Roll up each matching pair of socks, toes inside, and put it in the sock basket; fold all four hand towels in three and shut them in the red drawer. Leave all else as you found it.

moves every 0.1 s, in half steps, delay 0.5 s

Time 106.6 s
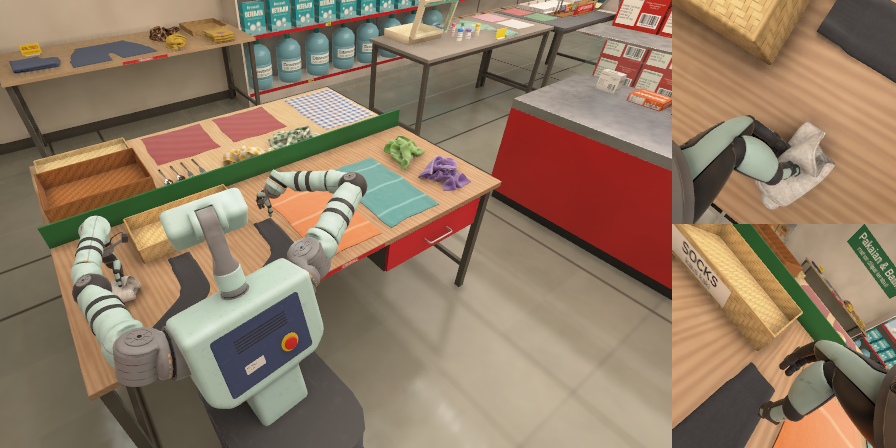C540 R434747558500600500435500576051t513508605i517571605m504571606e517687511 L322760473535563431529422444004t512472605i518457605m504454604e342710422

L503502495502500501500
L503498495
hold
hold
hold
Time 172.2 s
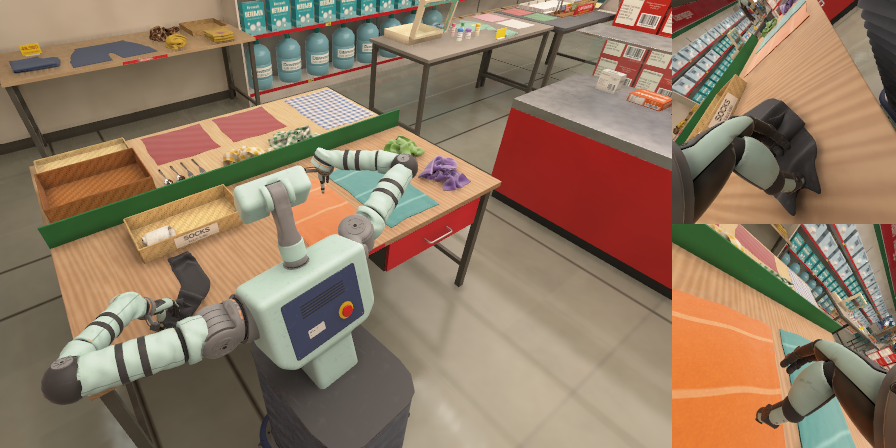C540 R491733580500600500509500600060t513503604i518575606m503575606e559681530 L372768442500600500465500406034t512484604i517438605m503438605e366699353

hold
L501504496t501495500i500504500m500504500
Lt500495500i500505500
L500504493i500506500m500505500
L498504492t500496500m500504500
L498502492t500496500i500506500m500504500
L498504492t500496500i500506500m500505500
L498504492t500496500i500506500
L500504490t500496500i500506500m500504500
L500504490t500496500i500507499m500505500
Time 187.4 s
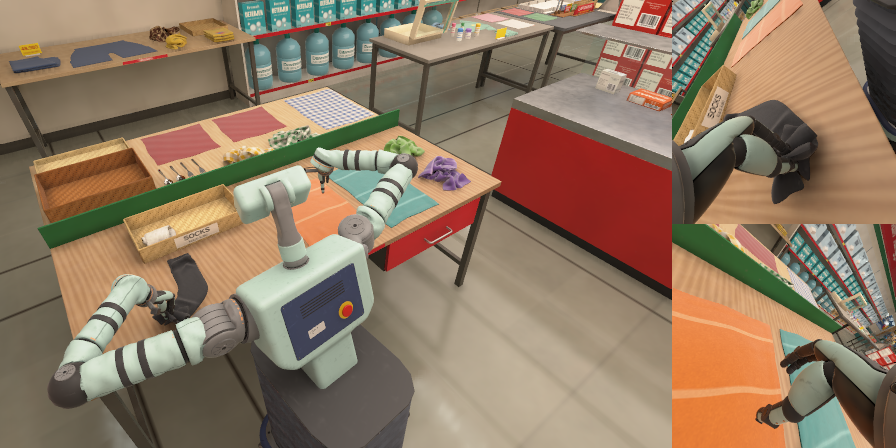C540 R490733580500600500509500600060t513503604i518575606m503575606e559681530 L372760442494598483465482408000t513467605i518456606m502459604e364707356

L513502531483500508500
L513508531483500508500
L514512529486500507500
L512514525488500507500
L509514518491500503500
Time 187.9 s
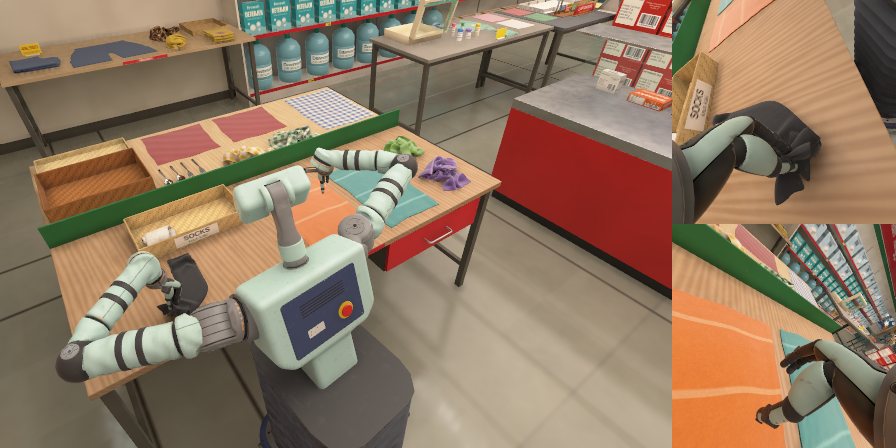C540 R490733580500600500509500600060t513503604i518575606m503575606e559681530 L375757449487593464467462414000t513467605i518456606m502459604e357712373

L507514512493500503500
L504510505496500502500
L503504502
hold
hold
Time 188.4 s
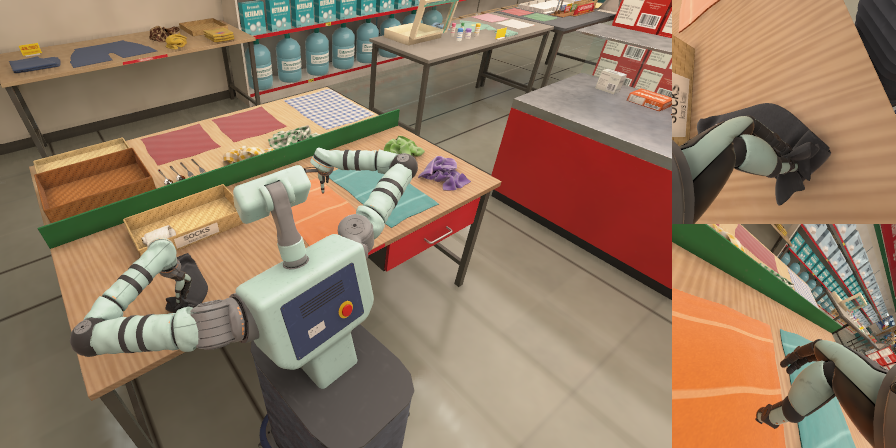C540 R490733580500600500509500600060t513503604i518575606m503575606e559681530 L378760457481585451470447421000t513467605i518456606m502459604e355715391

hold
hold
L501498498503500499500t504467483i498521489m502507496
L500498500507500497500t502481491i499510495m502500498
L502498501507500497500t501500498i500494500m501492501
L502496501507500497500t500509499i500490499m502487501
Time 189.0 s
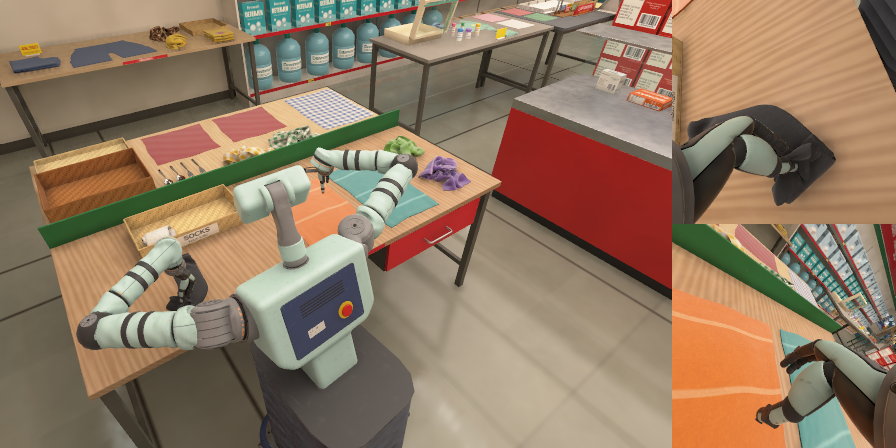C540 R490733580500600500509500600060t513503604i518575606m503575606e559681530 L379763459480583447471444423000t513467605i518456606m502459604e355717396

L502496501507500497500t500511499i499489499m501487501
L502496501508500498500t500511500
L502496501509500497500t500505500i500497500m500497500
L500498500507500497500t500501500
L501498498504500498500t500498500i500499500m500499500
Lt500493499i500502499m500501500
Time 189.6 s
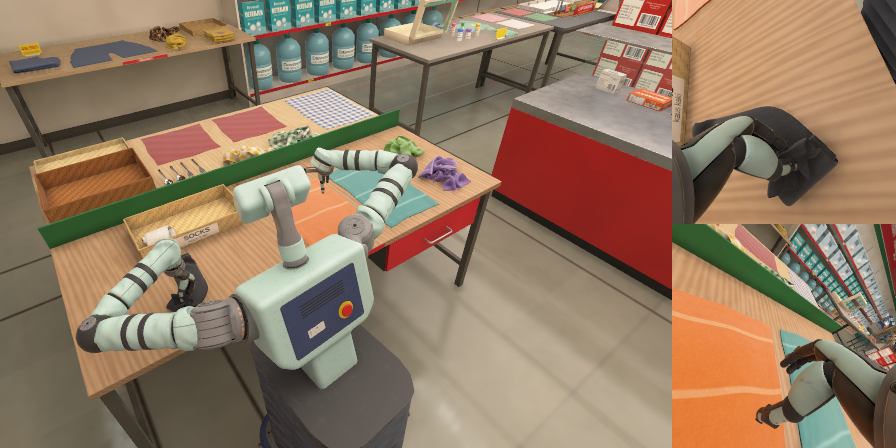C540 R490733580500600500509500600060t513503604i518575606m503575606e559681530 L379763459482585451470448420003t513467604i518451606m503452604e355718394

Lt501489498i500505499m500502500
Lt501487496i500508498m500504499
Lt501490497
L502498501504500498500t500496499i500503499
L504498505509500497500t500502501i500499500
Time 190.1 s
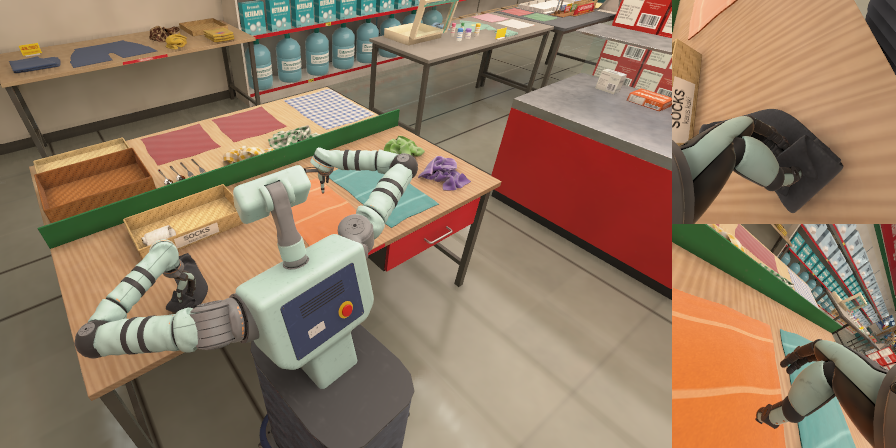C540 R490733580500600500509500600060t513503604i518575606m503575606e559681530 L379763460484589457468454417020t513477604i518444605m503444605e356719391

L505500511515500496500t500504502i500498501m500500501
L507500514519500493500t500504502i500498501m500499501
L509498518520500492500t499504501i500498501
L510498524520500492500e508532498
L513498528517500492500e508534506
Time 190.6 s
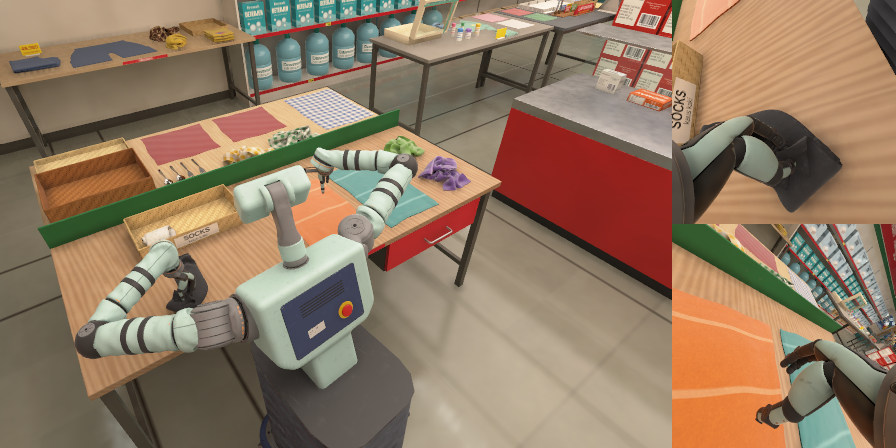C540 R490733580500600500509500600060t513503604i518575606m503575606e559681530 L379763460484589458468455417004t514465601i518450603m503447604e356719391

L514494526516500494500
L509486516515500496500t500501500
L502478504513500495500t500506501i500498500m500499500
L501468498513500495500
L499468497509500497500i500498501
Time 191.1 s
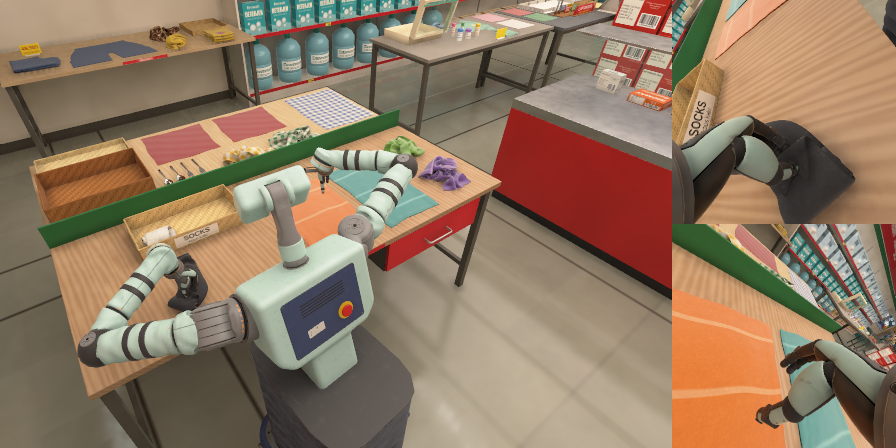C540 R490733580500600500509500600060t513503604i518575606m503575606e559681530 L381763466490596473466471410010t513470603i518448605m503447605e357725388

L499482497
hold
hold
hold
hold
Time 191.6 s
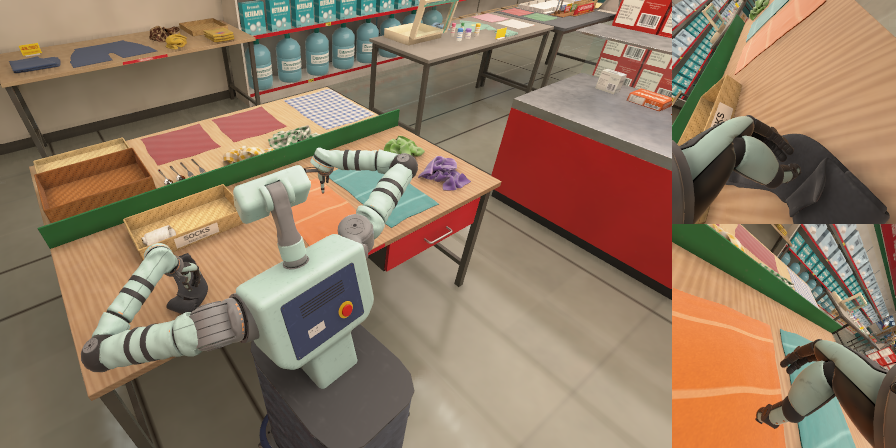C540 R490733580500600500509500600060t513503604i518575606m503575606e559681530 L383759471495599487465486408015t513474604i518446605m503446605e358727386

hold
L496496488503500499500t500502500i500498499m500497500
L492496476507500497500t500508500i500493499m500492500
L489498463512500496500t500512500i500488500m500488500
L484498456515498496500t500510500
L482498452516498494500
L484498453517498492500i500498500
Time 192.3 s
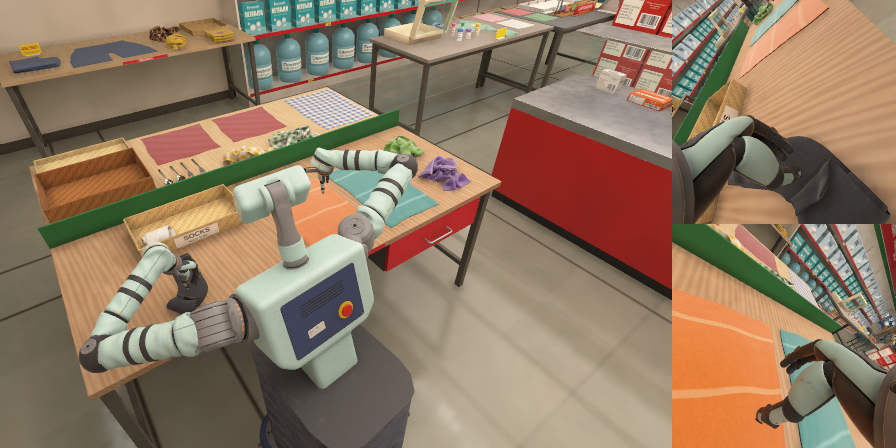C540 R490733580500600500509500600060t513503604i518575606m503575606e559681530 L383757470496599488465487407018t513476604i518445606m503446605e357726386

L486500457517500492500
L488500465517500492500
L492500476519498493500e529528457
L495500482517498492500
L498508492511500495500
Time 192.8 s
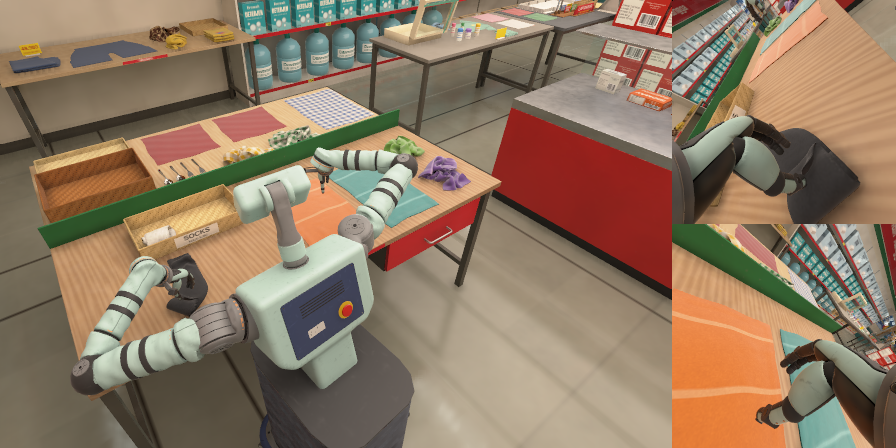C540 R490733580500600500509500600060t513503604i518575606m503575606e559681530 L380757461499600500465499406041t512487604i518434605m503434605e361726369

L501518498
L502528501
L502532501
L502528501
L503520502
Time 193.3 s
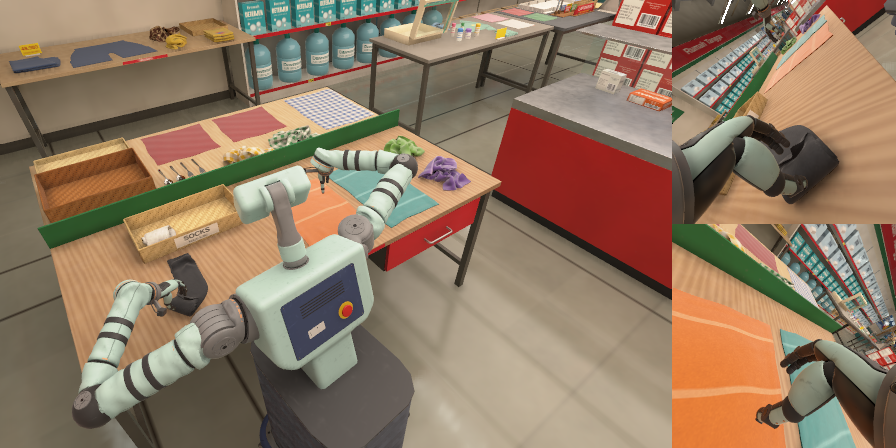C540 R490733580500600500509500600060t513503604i518575606m503575606e559681530 L377757454506598517467518407042t512488604i518433605m503433605e369730353

L503508499
hold
L501498498
hold
hold
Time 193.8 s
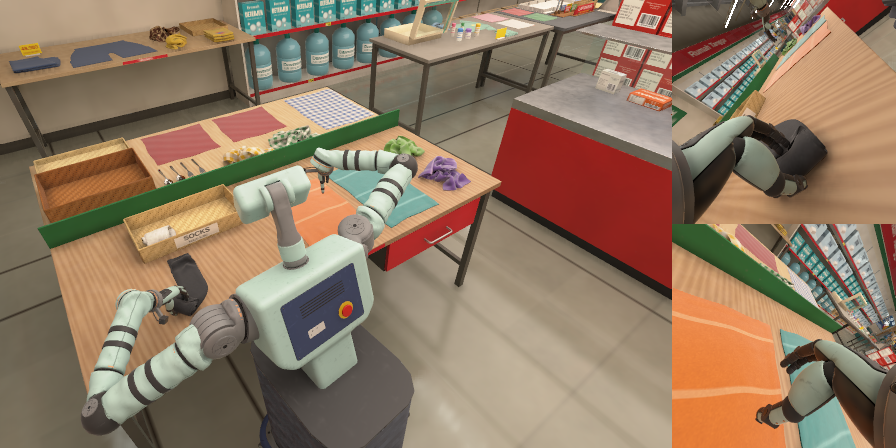C540 R490733580500600500509500600060t513503604i518575606m503575606e559681530 L377765454507598519467520408042t512488604i518433605m503433605e371736353

hold
L502498501t500494500i500505500m500505500
L503498502
L502498504i500505500
L502498504t500496500i500505500m500505500
L503498502t500496500i500505500
L503498502t500496500i500506500m500504500
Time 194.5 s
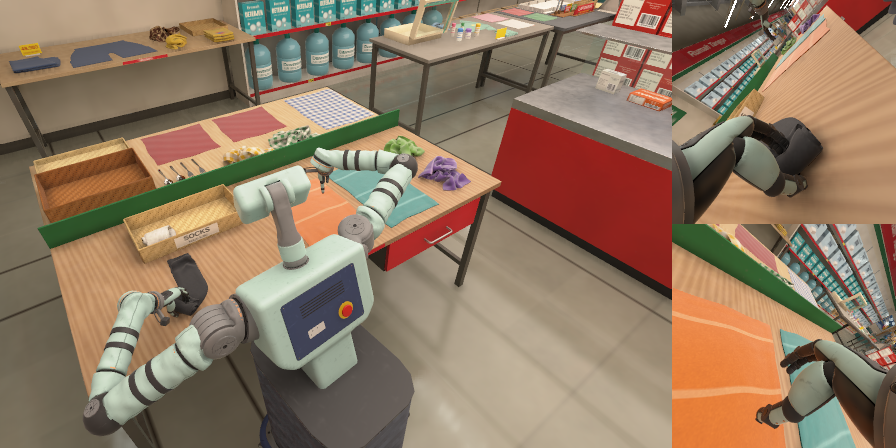C540 R490733580500600500509500600060t513503604i518575606m503575606e559681530 L377767454507598519467520408042t512488604i518433605m503433605e372737353

L503498502t500496500i500506500m500505500
L503498502t500496500i500506500
L502498504t500496500i500506500m500504500
Lt500495500i500507499m500505500
L502498501t500495500i500507499
